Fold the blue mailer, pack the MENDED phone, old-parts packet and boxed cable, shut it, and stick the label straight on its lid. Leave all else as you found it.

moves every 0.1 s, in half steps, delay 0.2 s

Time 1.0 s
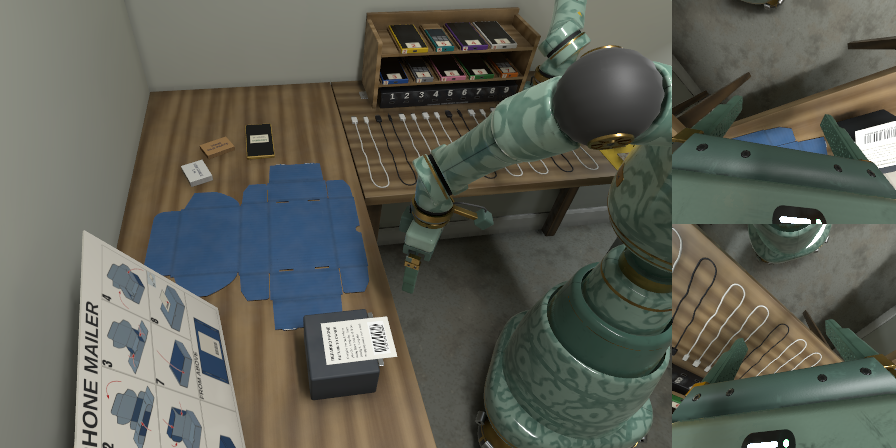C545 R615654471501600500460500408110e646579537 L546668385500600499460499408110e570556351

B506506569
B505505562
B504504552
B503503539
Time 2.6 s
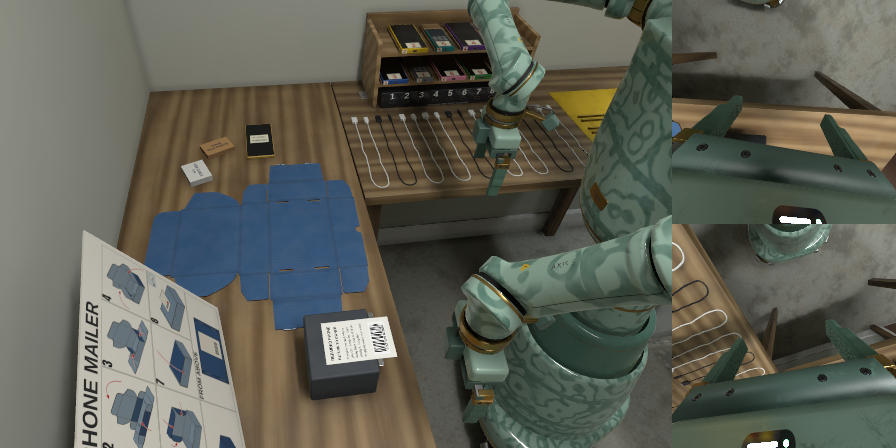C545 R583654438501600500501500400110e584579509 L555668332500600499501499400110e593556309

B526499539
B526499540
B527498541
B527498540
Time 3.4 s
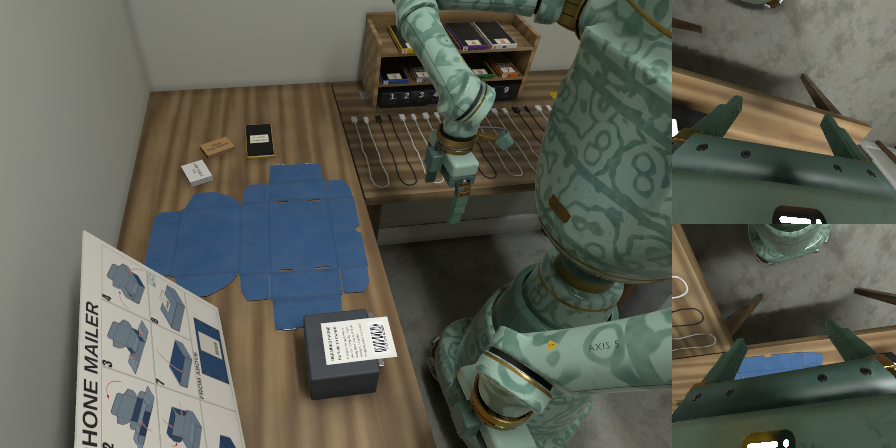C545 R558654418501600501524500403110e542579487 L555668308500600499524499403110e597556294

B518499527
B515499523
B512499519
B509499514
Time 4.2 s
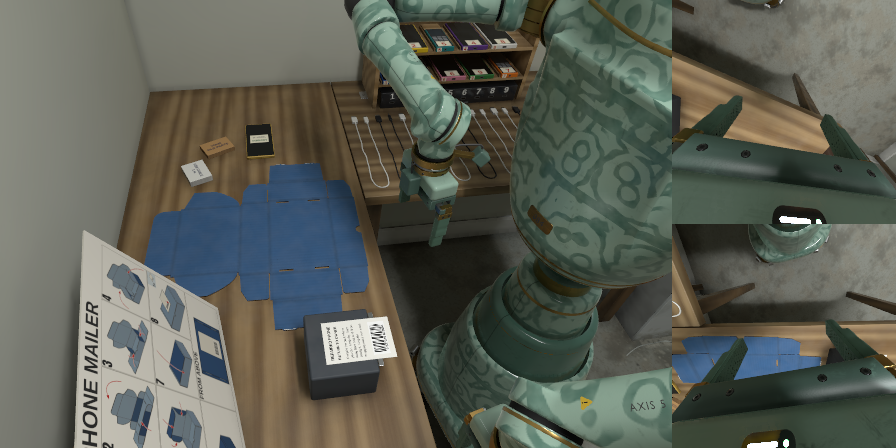C545 R546654405501600501536500407110e520579470 L557668295500600499536499407110e602556287

hold
hold
hold
R498500503503518488500 L509492505502502508500e524498486
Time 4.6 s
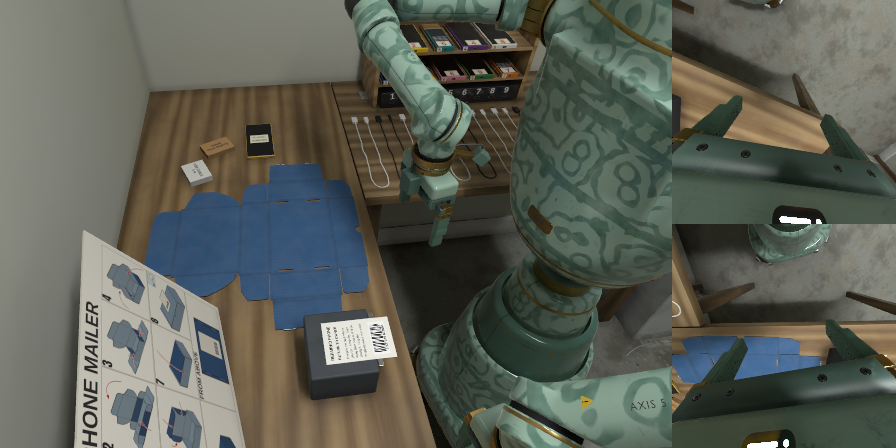C545 R547654405501600501536500407110e520579470 L558668295500600499536499407110e602556287

R495500509503538474495 L516486512504506516496e551498472
R493502512506558462500 L525478517506512525500e574494465
R491502511508570454497 L529472522508516530497e588494464
R488500509510576448500 L530470527510518534500
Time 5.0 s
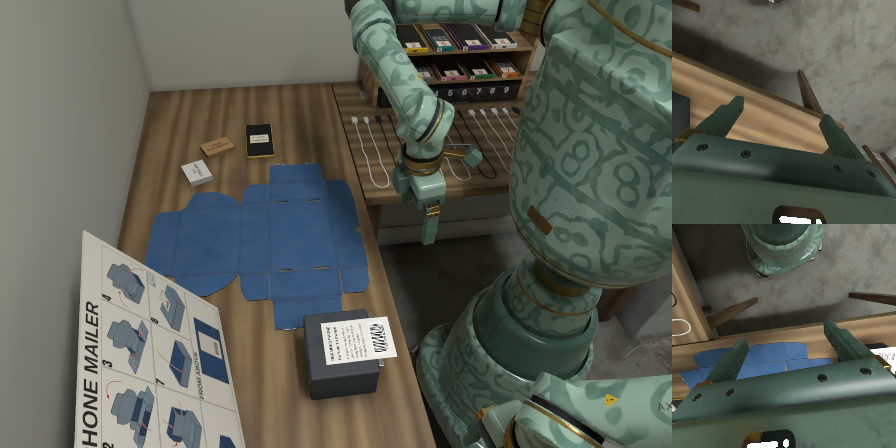C545 R546654406514599501518499402105e520581473 L560666297492600501533504406106e607556284

R486500508508578447497 L532470528510520534497
R484500507508576447500 L531470530510520534500
R483498506508576447496 L527472532511522537500
R479498504510578448500 L523474536511522537500
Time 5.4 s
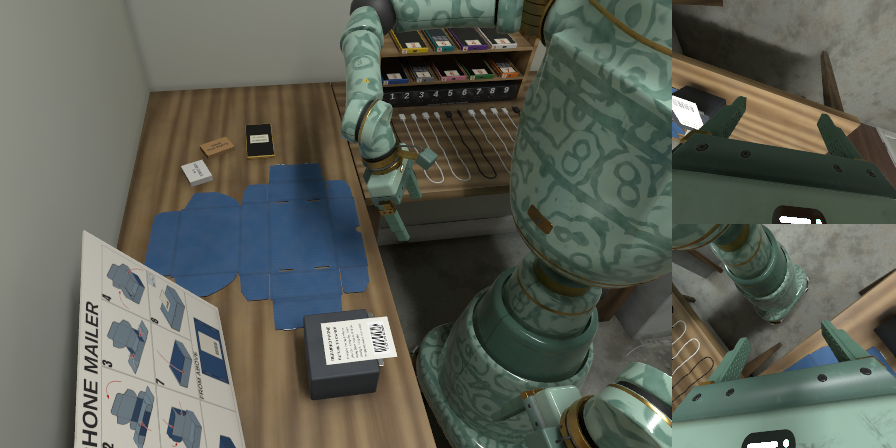C545 R543654408549587491464510407099e523590483 L566660302469594511517517403100e628557276

R477498500511576449497 L519478539509522536495
R475498499510568450500 L513482538508520535500
R476498498507560456500e512518519 L508488535507516532500e567552512
R474500497510562455497e525526533 L505488540507516532497e534522509
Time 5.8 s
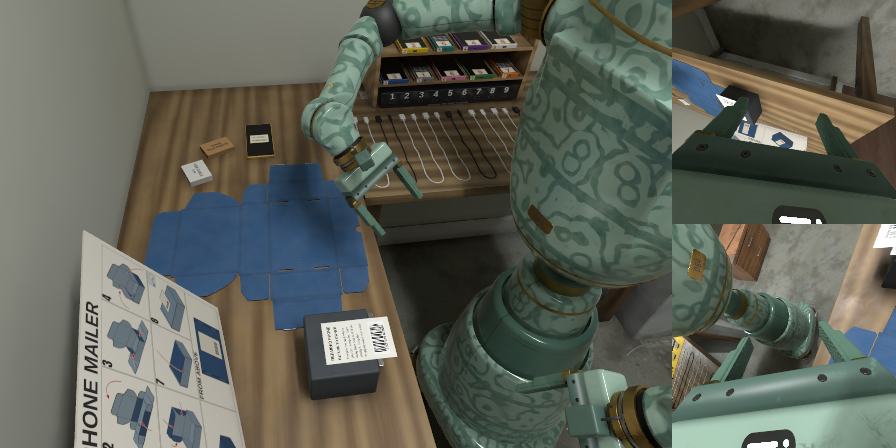C545 R538653408566566464429539441092e529598492 L571655311448582524495526403095e653568274

R467500497510568450500 L502488545506518534500
R463502499511572446496 L503488550508520535497
R458502496513574443500 L504488556507520536500
R456504495514574441497 L503488555507520536500
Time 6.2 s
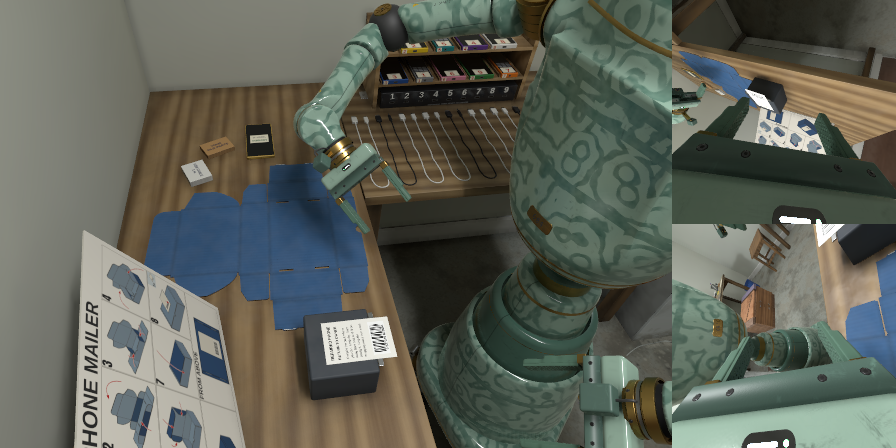C545 R532653407563546437430569480085e534604499 L571652320434566536476526407089e662575276

R454506496511572442500 L499490557505522535500
R454506499511566446500 L497494556502522529496
R462506501507552456500 L494496550501520522500
R475504499504536470500 L494498534500514512500
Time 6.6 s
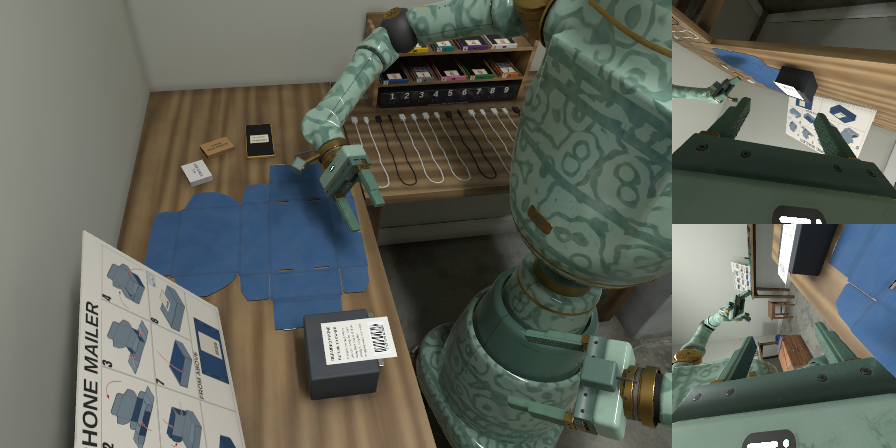C545 R522654406539531413466592518082e541609506 L571650332426546549455521413085e665584277

R489502498503518488500 L500500516500506504500
R498500499502504497497 L501500505
R503500499500500500497
hold
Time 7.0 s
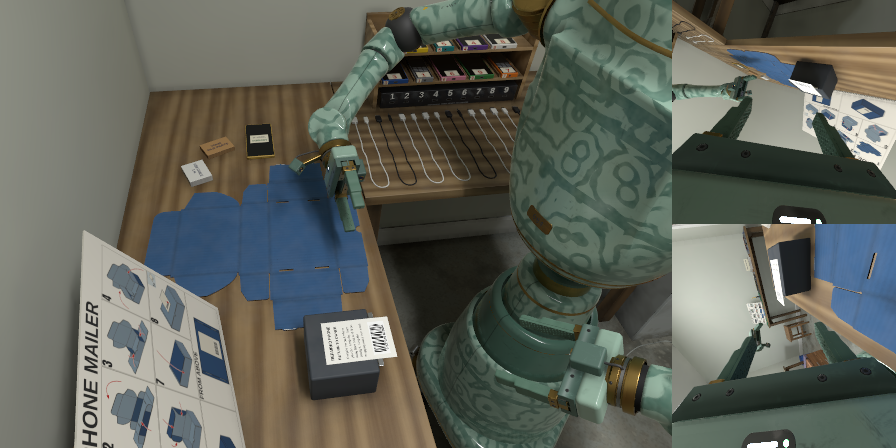C545 R517655406525529407489596527082e544610510 L570650338427540555447517417085e664590277

hold
R500498500
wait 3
R487502502502518485500 L496500519499506506497
R471506502506538466495 L491502539497512512495
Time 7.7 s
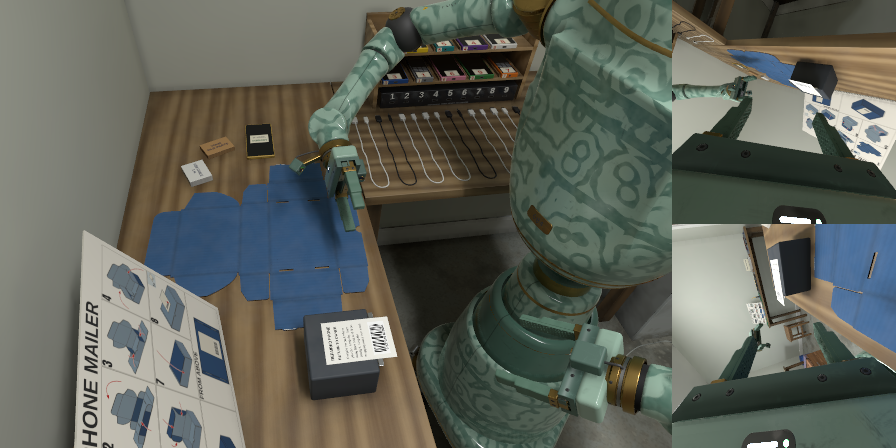C545 R517655406525529407489596527079e544610510 L570650338427540555447517417085e664590277

R456512504506556450500 L484504560493518519500
R446514505505568440495 L478506573489522519497
R443520511503576435500 L473506582484522519500
R443520515503578435496 L471508585483520518497
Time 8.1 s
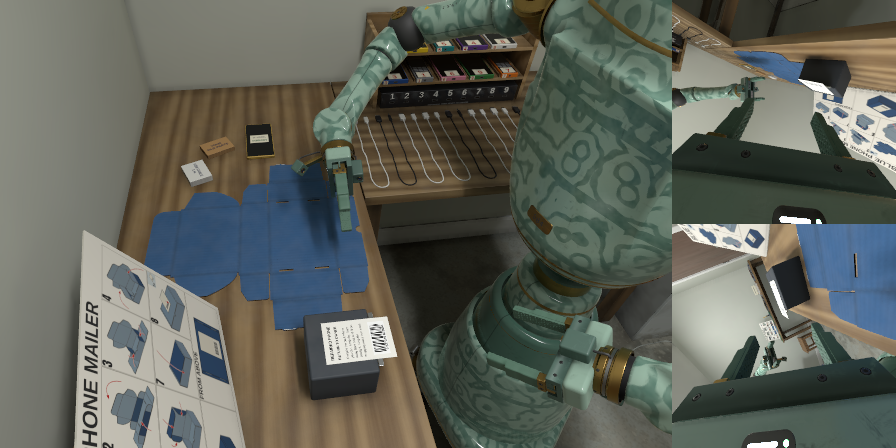C545 R512657406508528404517594529074e546610512 L568651346428535560439510421080e661596278

R444522521501580436500 L470512587478518517500
R446524524500582437496 L468512586475516515497
R452526527500582437500 L468514586471514513500e408542523
R455528529500580437497 L467514585470512512497
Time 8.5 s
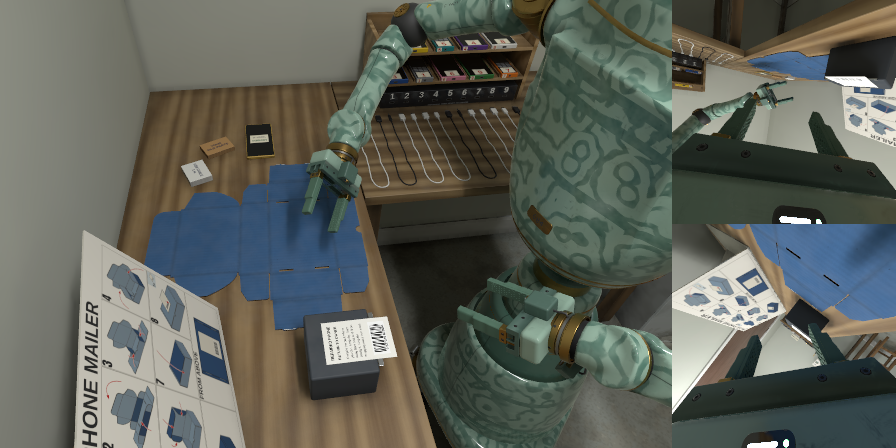C545 R499661409471536412570571506067e548609514 L561653364433534566428491432074e647609280

R459530534501582438500 L464516585466510510500
R464532537503584439496 L464520585463508511497
R470532540504584442500 L464522581462508513500
R474534540506584443496 L463522578462506513497
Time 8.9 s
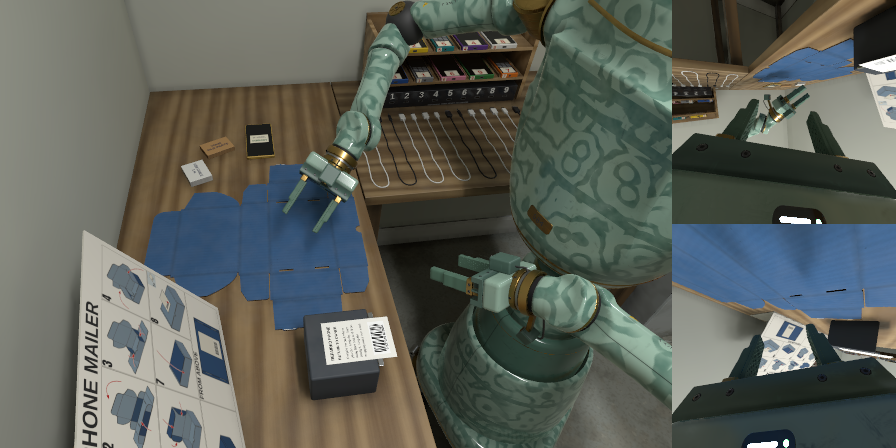C545 R489667415447557437585533458060e544607511 L554656382436542564424470443068e627618287

R479532541506586446500 L460522576461502512500
R484530539507584448500 L462522573461500512500
R490524533507574456500 L469518561465500512500
R496516523508558467500 L479514543473500510500e459514562
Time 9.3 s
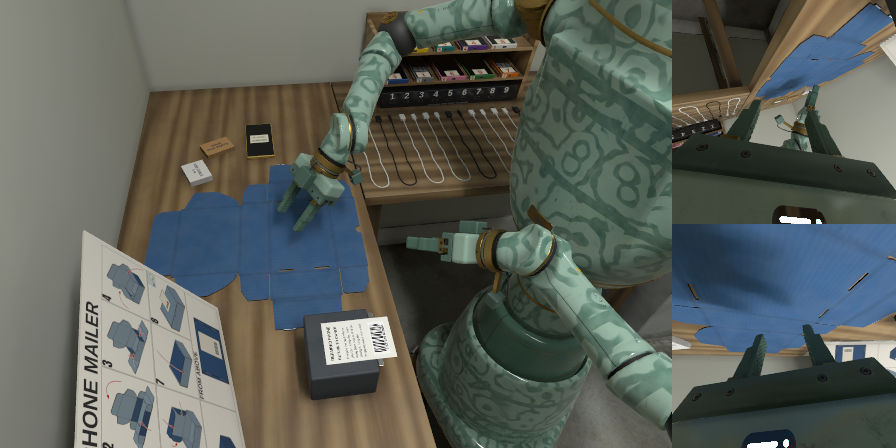C545 R483675423450582473552504415052e539610502 L545661399434553553425448458062e608627302

R497506512504532481500 L490506522487500506500e478504534
L497500505496500502497
hold
R500498500502500501500
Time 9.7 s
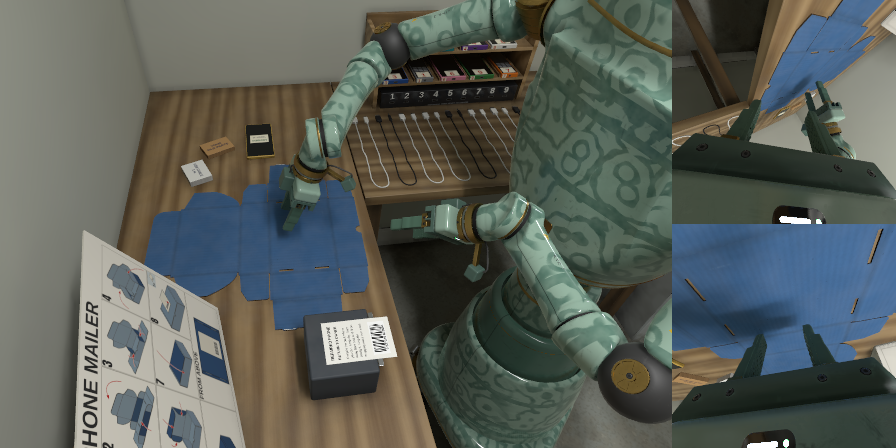C545 R482679428466594495513500401052e535611493 L540664409430557543429436470062e598630316

hold
hold
hold
R502514501
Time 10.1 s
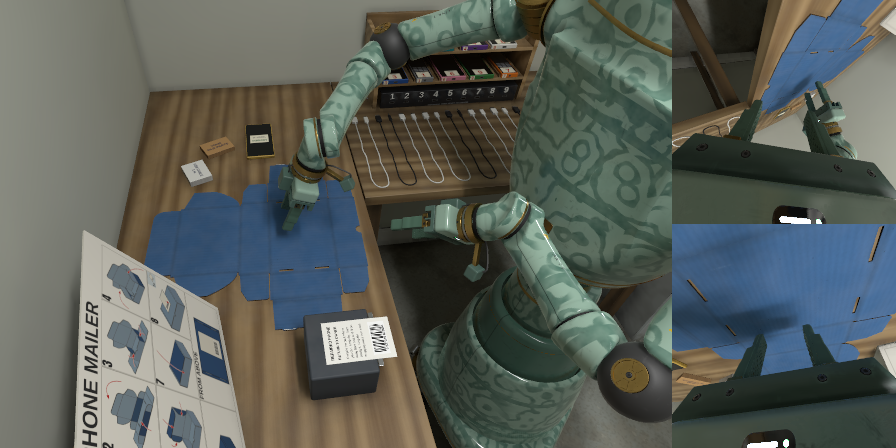C545 R482679428466594496512500401052e535611493 L540664409430557543429436470059e598630316

R502530501
R500536500
R500532500
R501518498
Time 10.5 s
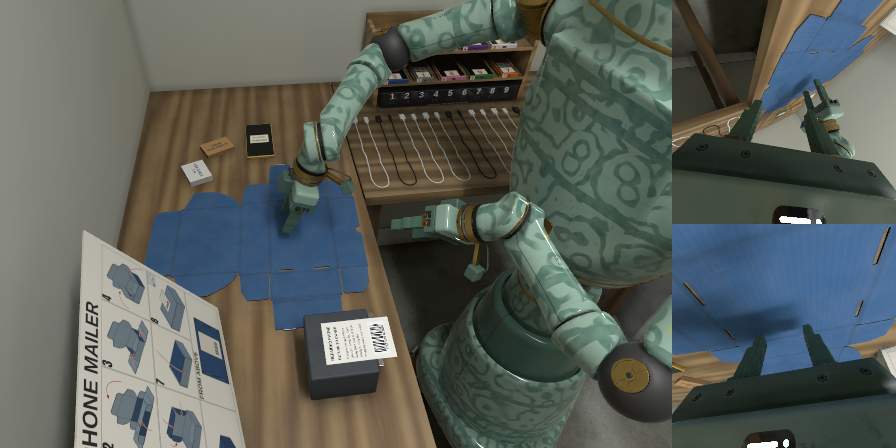C545 R482682428466594496512500401052e535613492 L540664409430557543429436470059e598630316

hold
R502500501
hold
hold
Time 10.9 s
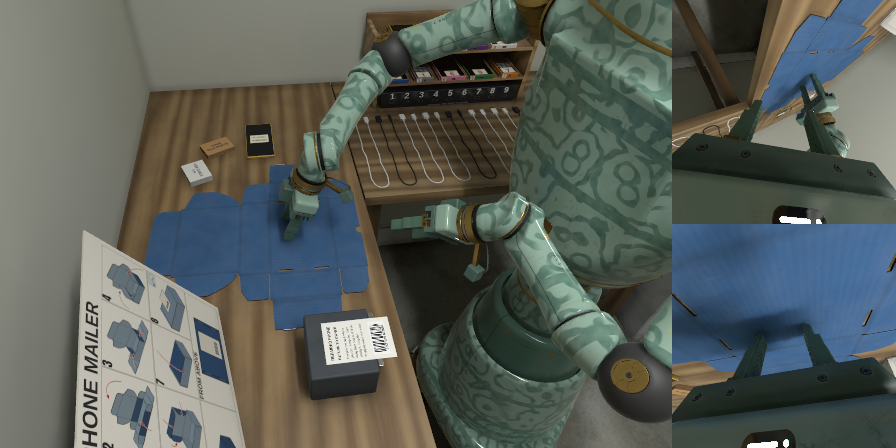C545 R482687428466594496512500401052e536615491 L540664409430557543429436470059e598630316

hold
R500502500
R500510500
R500514500
R502514501
R508512502
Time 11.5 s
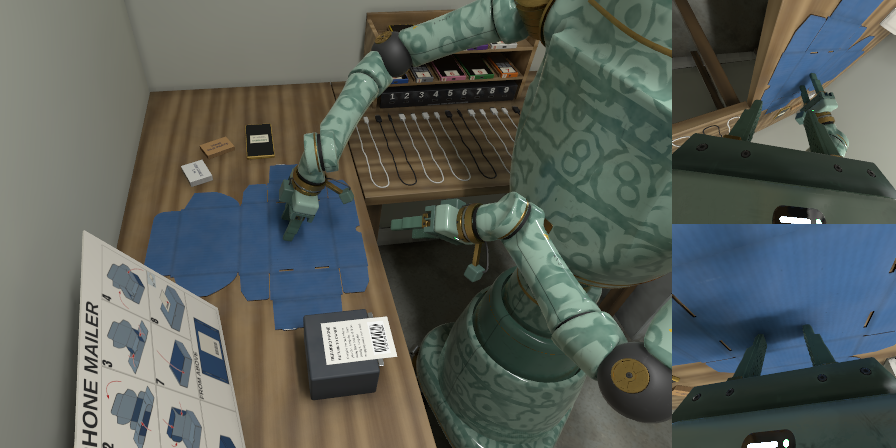C545 R482687428466594496512500401051e536615491 L540664409430557543429436470059e598630316

R522510506501496498500
R541508510503492499500
R557508513503488499500
R563508511504484498500
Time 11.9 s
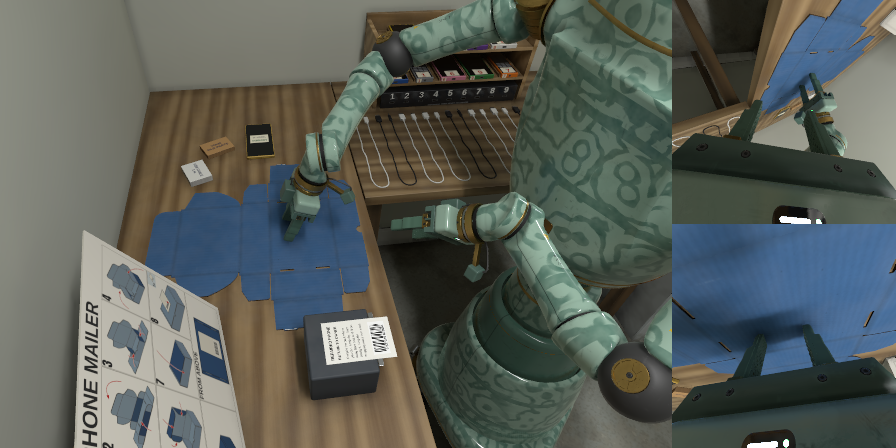C545 R483687428466594494513499401052e537615492 L540664409430557543429436470059e598630316

R561508510504480498500
R556508507504476498500
R553508505503476495500
R546508501503476495500
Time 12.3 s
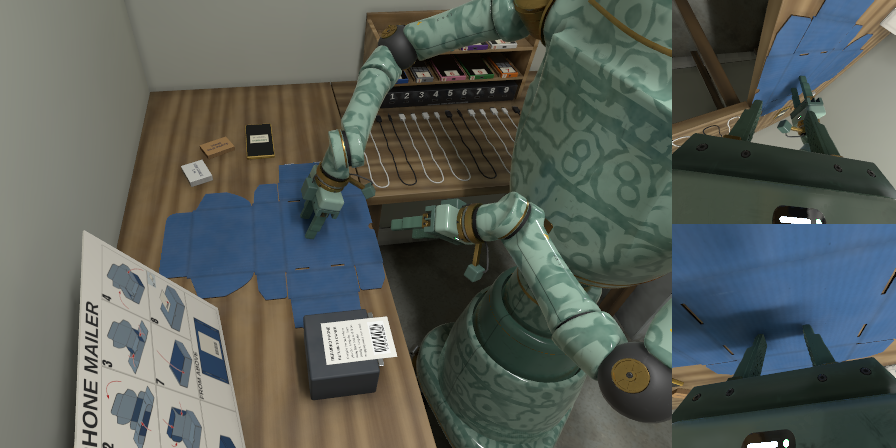C545 R494687430465593491523499403052e540615500 L540664409430557543429436470059e598630316

R538508502504478498500
R530508501504484498500
hold
hold
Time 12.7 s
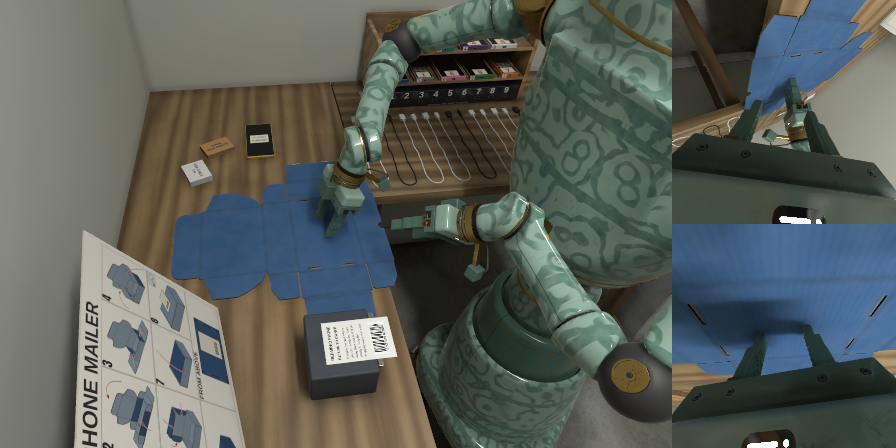C545 R503687431467593486538499408052e543614505 L540664409430557543429436470059e598630316

hold
L498510515500506500500
L493524531500514500500
L489544551500524500500
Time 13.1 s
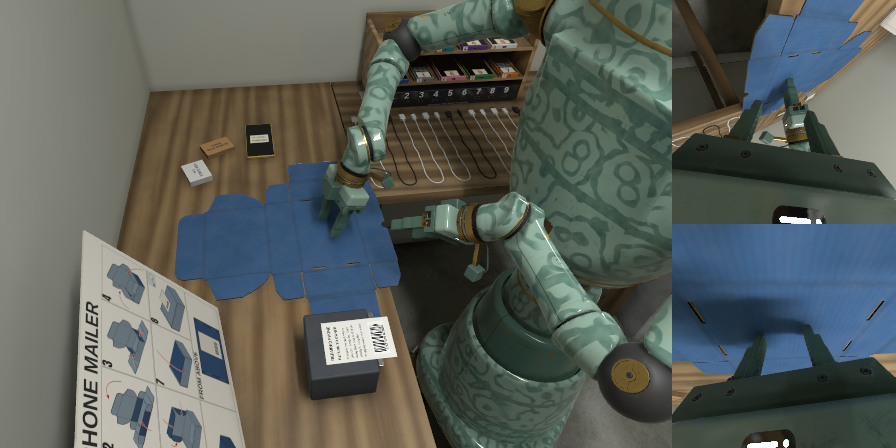C545 R504687431468594485541500409051e543613505 L540664409430557543429436470059e598630316

L487562562500530500500
L490578552500526500500
L492580530501516503500
L489562510496508519500
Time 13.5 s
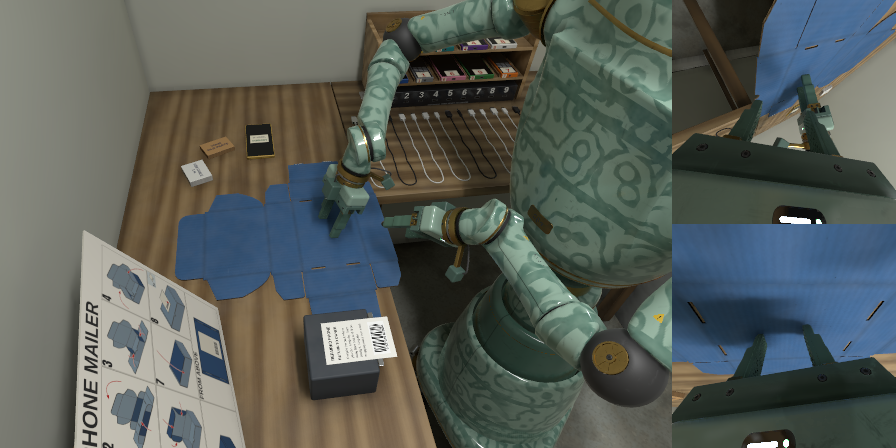C545 R504687431469594485541500409052e543613505 L538673419437557553426436481059e593629321

L485538498492502537497e546546525
L478512494491500551500
L475492492492500549492
L476482493498498515500
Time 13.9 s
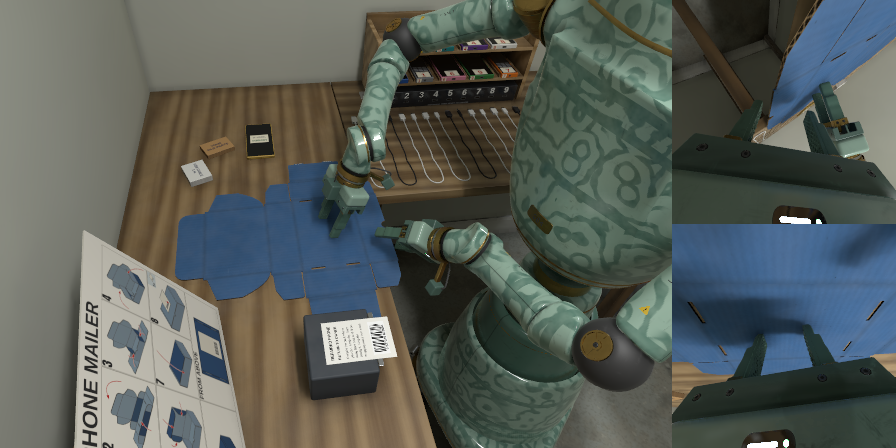C545 R504687431469594485541499409052e543613505 L535686423434550556434426489056e597636328

L475480495504498477479
L473484498509500452500
L473492498510500443484
L476496498509500445500
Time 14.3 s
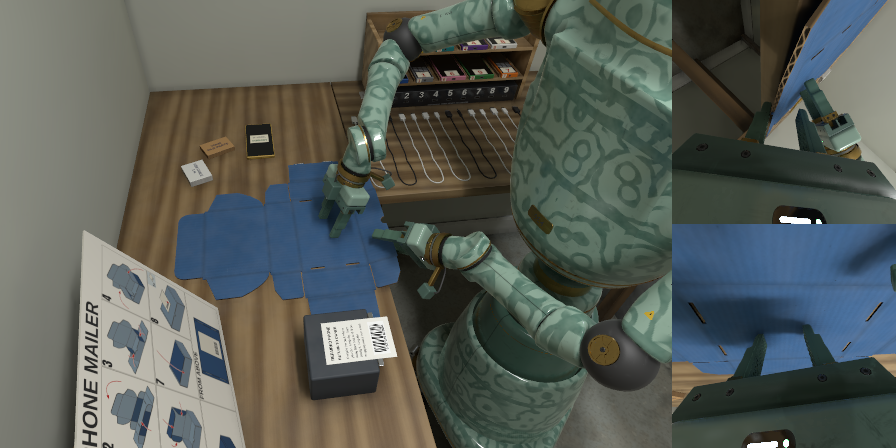C545 R504687431468594485541499409052e543613505 L531684422429543556442419490029e599637329

R505504503 L479498497508500454486
R505490503 L486498496504500473500
R501470503501498498500
R488438512492494493500
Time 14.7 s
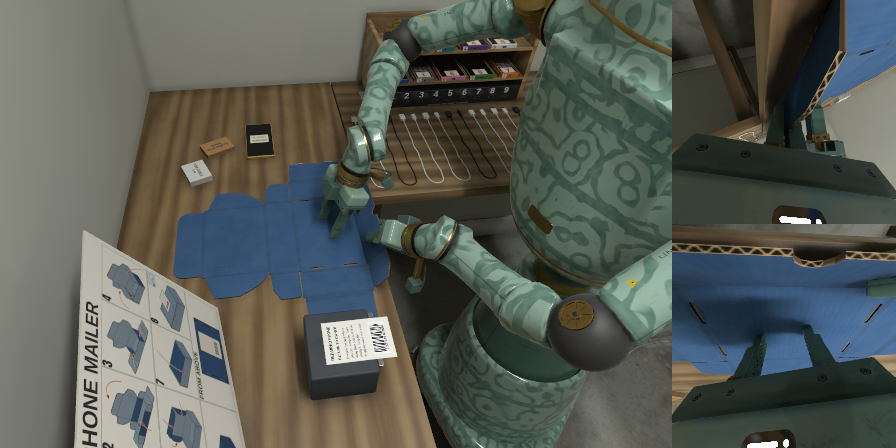C545 R505687431469594485541500409052e543613505 L526683421449562560417446486003e582620328

R479416527481490484506 L502502501501498498500
R468410546470486473500 L512502507501492494500
R457412558462482466509 L525502517503486488500e507514509
R450410561458482464500 L539502525506482482500
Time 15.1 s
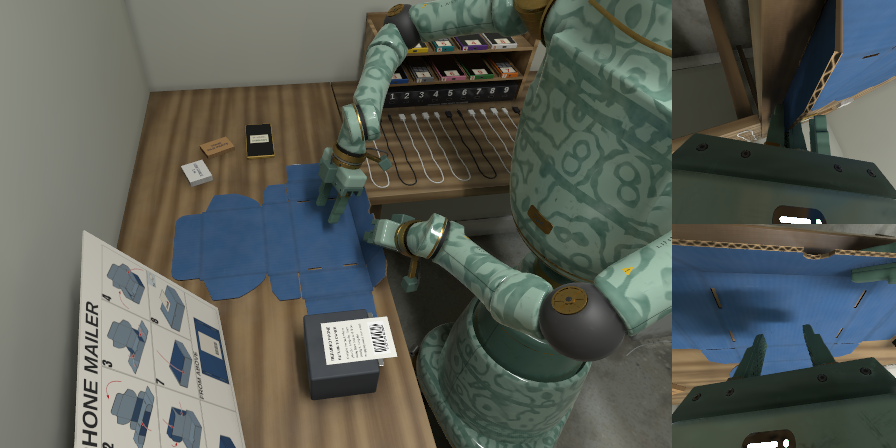C545 R503676434474594479545492411057e543606511 L525683421452564560415449486003e580618328

R449406560454482464508 L548500528506480478500
R450406554451480469500 L555500525508478475500
R446410540448476479506 L557502517512478472500
R446434494444476509500 L554506499516484472500
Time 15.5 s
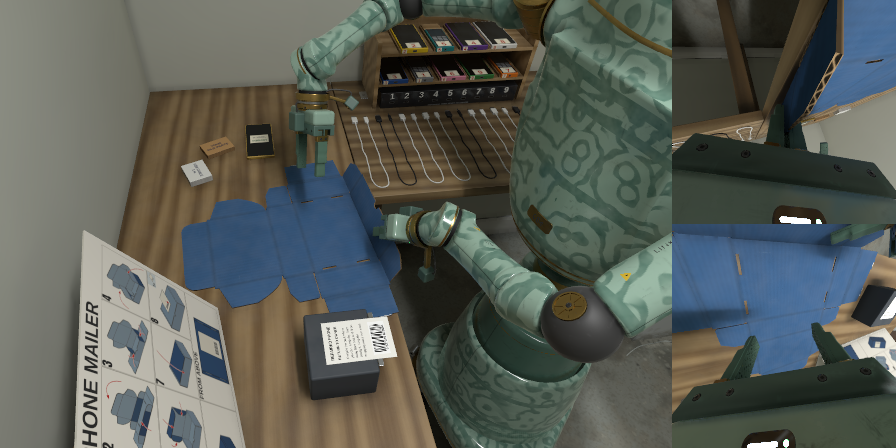C545 R493657446502587451549456424074e546594519 L531683425451567555413457474003e582622330

R451462448442480536500 L547512479519490472500
R465482438456488539500 L532520461521496475500
R479494453471494529500 L515524455521500480500
R489500475485498517500 L502530462524506479500
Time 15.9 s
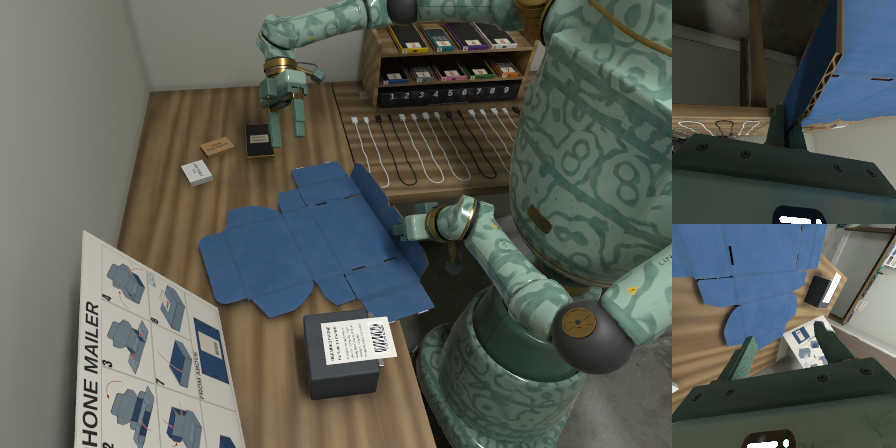C545 R481643446511561422562434457080e543598515 L542683425456571556411477460003e588627327

L494534471529510475500
L490532482527512474500
L486524487522510478500
L486512487
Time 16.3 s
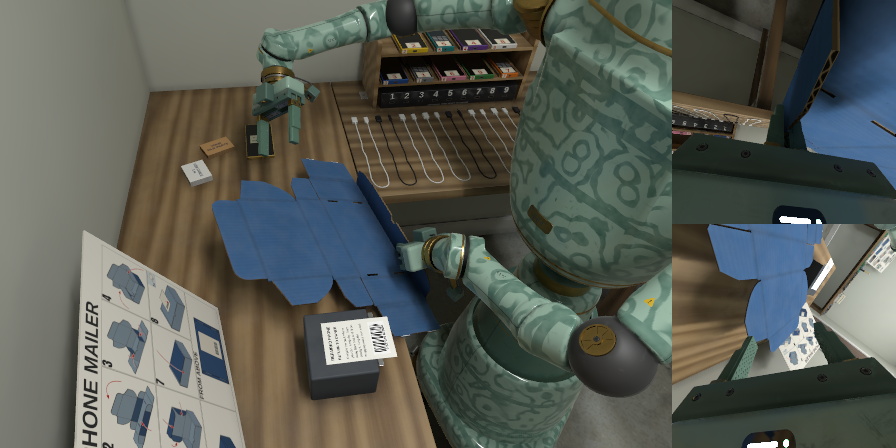C545 R478642440505551414572439468080e543602513 L543689418469565570408498461003e586621320

L492502490500504496500
hold
hold
hold
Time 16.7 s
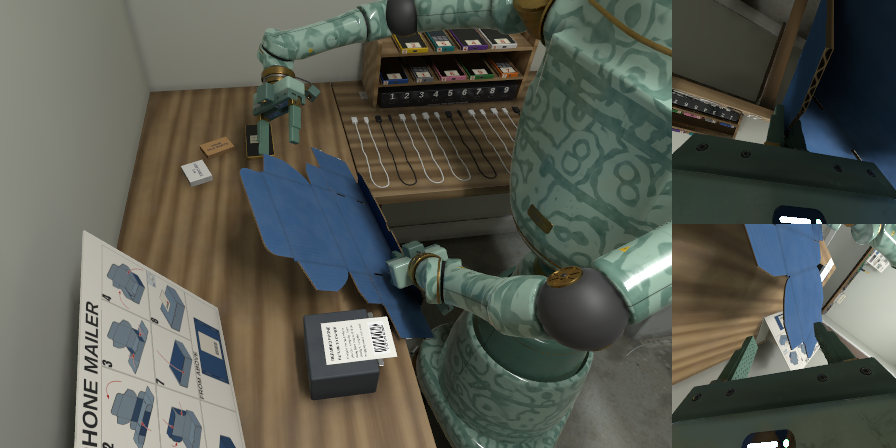C545 R478642440505551414572439467080e543602513 L541691416478560577407510466003e575608326

hold
hold
hold
hold
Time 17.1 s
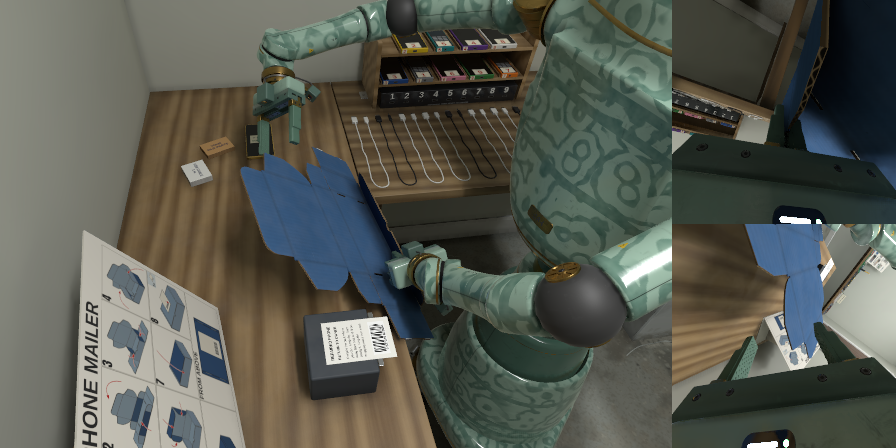C545 R478642440505551414572439467080e543602513 L541691416479560577407511466003e574607327

hold
hold
R499498497e501504503 L497500498e496500495
Re499508506 Le495508488
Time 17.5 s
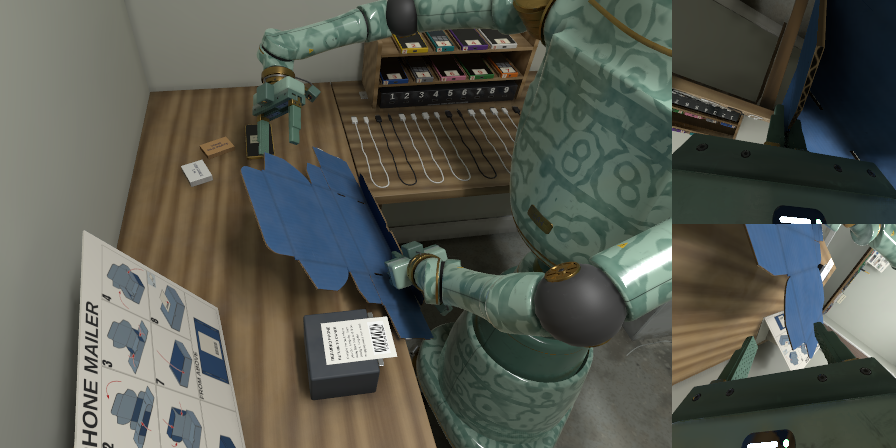C545 R478642440505551414572439467080e543602513 L541691416479560577407511466003e574607327

R500498500e499512509 Le496516479
Re498516511 L495498497e498522476
Re498518511 Le498528471
Re497520512 Le499534469
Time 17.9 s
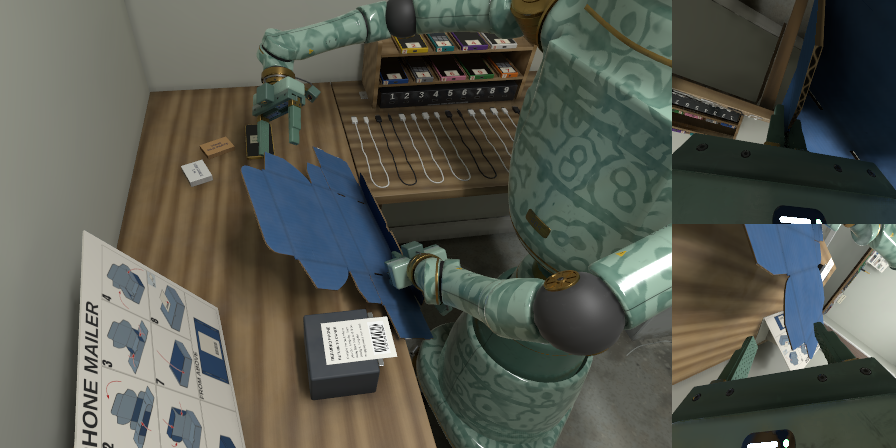C545 R478642440505551414572439467080e543604514 L541691416479560577406510466003e574609325

Re497522512 Le499536469
R498498499e497522510 L497500498500500500500e500536472
Re497522510 Le498534476
R501500498e498520508 Le498530480
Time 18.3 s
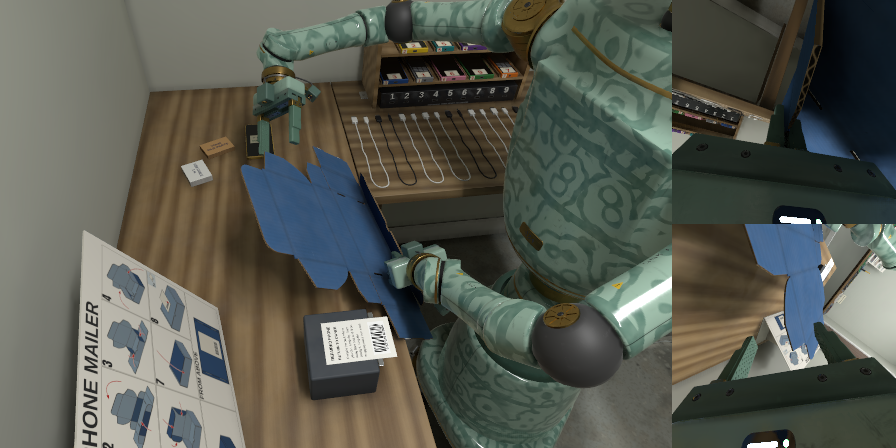C545 R478642440505551414572439467080e542608516 L541691416479560577406510466003e574616318

Re499516506 Le497524485
R498500499e498510503 L498502499e499516490
Re499506502 Le499510495
hold
